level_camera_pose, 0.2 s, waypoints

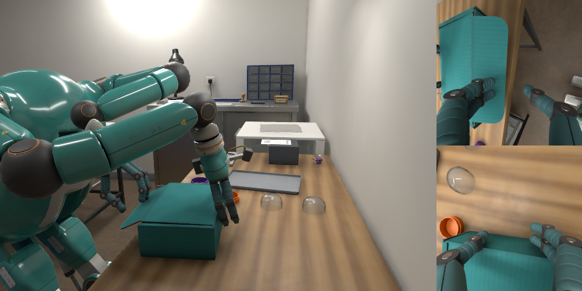R 18 305 643, 25 96 14, 3 14 -99, 69, tips 0 -44 145, 12 42 146, -12 43 146. L -214 306 687, 46 86 -24, -87 49 9, 46, tips 0 32 145, 12 -31 147, -12 -31 146. Base. Camera 363, 0 24 97, 100 2 0
R504576411525596514503514401069t500500500i500500500m500500500 L447576422546586476413549509046t500500500i500500500m500500500 B500500500

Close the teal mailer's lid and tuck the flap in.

R505577411524596514503514401070m500501500 L449579422542587475412546509046i500501500m500501501
